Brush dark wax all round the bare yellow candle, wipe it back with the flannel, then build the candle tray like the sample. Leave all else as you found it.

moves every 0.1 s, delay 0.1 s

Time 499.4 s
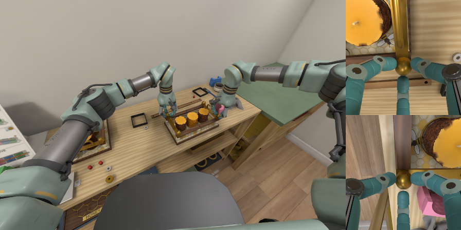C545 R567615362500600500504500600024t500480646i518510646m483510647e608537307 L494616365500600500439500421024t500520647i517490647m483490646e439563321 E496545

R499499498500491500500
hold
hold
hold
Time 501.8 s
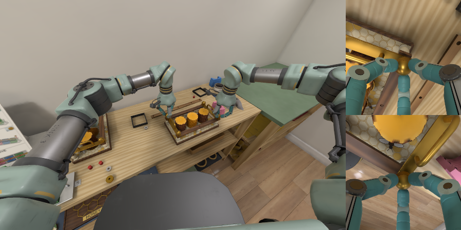C545 R567616362500600500592500540017t500483646i515508646m487507646e609540307 L495616365500600500405501531017t500517646i514491646m486493646e438557321 E496545

R500498499500573500500t500509496i487495494m510494495 L499499499500572500500
R500498499501572500500i488495494m509495495 L499499499500572500500
R500498499500572500500t500510496i487495493m511494494 L499499498500572500500
R500498499500572500500t500511495i486494492m513493493 L499499498500573500500
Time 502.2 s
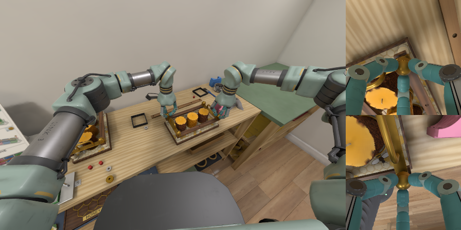C545 R567616362500600500591500460017t500483646i515508646m486507646e610542307 L495616365500600500458500591017t500516646i514492646m486492646e439553321 E496545

R500499499500573500500t500513494i484493491m515493492 L499498499500573500500e504496500
R500498499500573499500i485493492e498505502 L499498499500573500500
R500498499500573499500 L499498499500572500500
R500499499500573499500 L499498499501572499500
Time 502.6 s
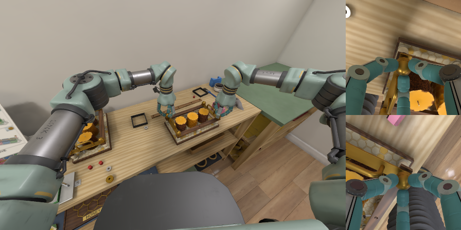C545 R567616362500600500532500405016t500484646i514508646m486507646e610544307 L495616365500600499539501592017t500516646i514492646m486492646e439551321 E496545

R501499499500573500500 L499498499500572499500i485512490m515505492
R501499498500572500500t500507497i490494495m511494494 L499499499501573499500
R501500498500572500500t500501500i497498499m505497498 L499498499501573500500
R500501498500572500500 L499498499501573500500
